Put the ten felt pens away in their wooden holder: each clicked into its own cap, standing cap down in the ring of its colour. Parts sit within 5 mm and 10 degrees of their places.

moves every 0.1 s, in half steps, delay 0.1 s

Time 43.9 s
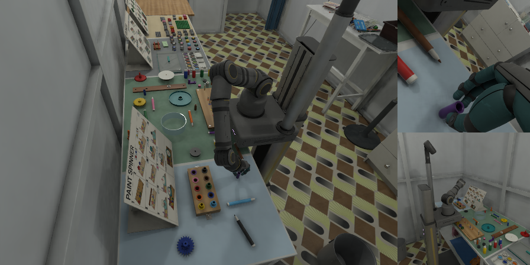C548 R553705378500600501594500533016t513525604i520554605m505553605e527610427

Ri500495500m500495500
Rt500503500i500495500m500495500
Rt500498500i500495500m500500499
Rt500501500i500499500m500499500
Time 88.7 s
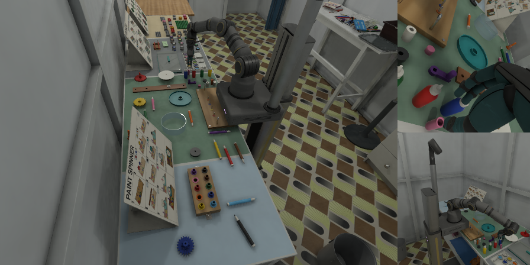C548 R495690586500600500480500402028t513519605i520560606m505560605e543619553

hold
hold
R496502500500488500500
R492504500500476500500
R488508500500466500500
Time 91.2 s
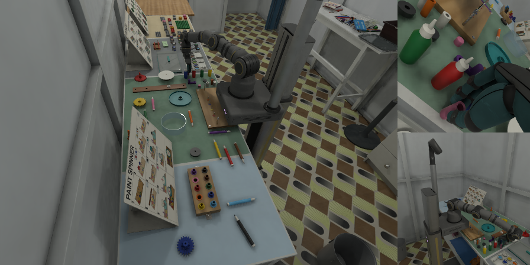C548 R492705586500600500512500401008t513528605i520548605m506550605e533639552

R500490498i499494498m499494498
R500474496500498500500t501509497i499495498m499495498
R500456486500496500500t501507498i499496499
R499444468500494500500
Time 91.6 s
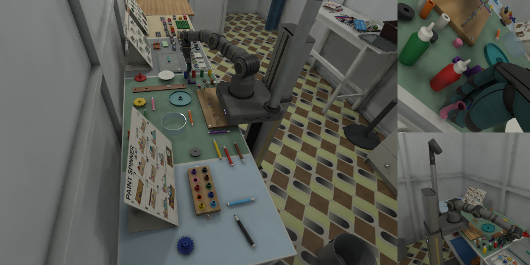C548 R492703586500600500512500401007t513529604i520548605m505550605e533637552

R501442446500490500500
R502444426500486500500
R504450404500480500500t501508497i499495498
R503456386498476500500t501510497
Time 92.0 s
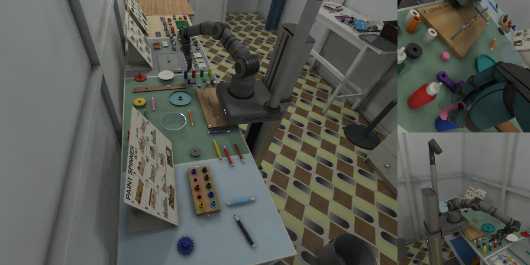C548 R493694577500600500518500402007t513529604i520548605m505550605e536622551

R503460370498474500500t501511497i499494498m500495498
R503464362498472500500
R503466356500472500500
R505470356498470500500m500494498
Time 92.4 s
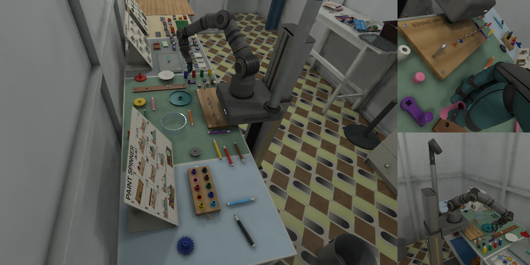C548 R493688556500600500533501406007t513529604i521547605m505550605e539605543

R505474354498470500500
R505476354498470498500
R503478354498470498500
R503480354498472498500
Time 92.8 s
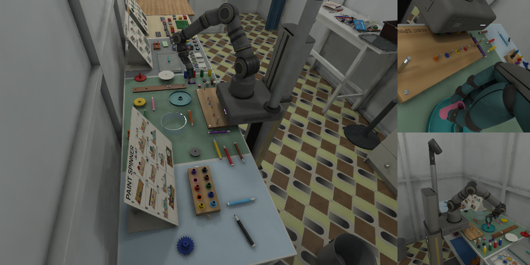C548 R494683532500600501548501412006t513529604i521547605m505550605e540594533

R503482356498472500500
R503482356500472500500
R503484356500470500500
R505484356498470500500
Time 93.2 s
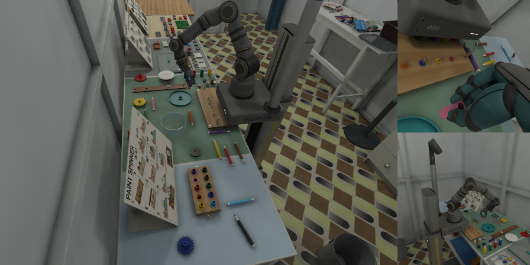C548 R495680507500600501562501422006t513529605i521547605m505549605e539588524

R505486356498470500500
R505486356498472500500
R505488354498472500500
R503488354498472500500
